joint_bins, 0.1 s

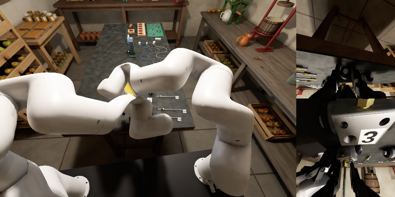R joints 52 24 3 98 -15 99 -17, 345 -42 67, -18 -65 -73, 96 -27 0, 20. L joints 50 5 19 132 -44 50 -65, 305 -54 30, 48 13 -86, -26 96 0, 26. Camera -27 -10 661, 63 -8 -77, -13 -99 0

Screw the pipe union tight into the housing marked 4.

128 128 128 128 128 128 128 58 128 128 128 128 128 128 128 0
